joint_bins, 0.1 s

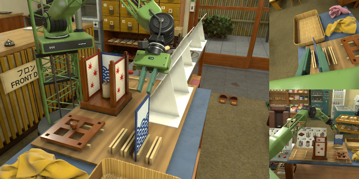R joints -10 61 59 -58 49 -84, 1207 38 243, 47 -57 -67, -77 -64 0, 20. Torso joints 737. Base. Camera 1764 -292 566, -79 43 -43, 47 88 1

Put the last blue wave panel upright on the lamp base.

128 128 128 128 128 128 49 128 128 128 128
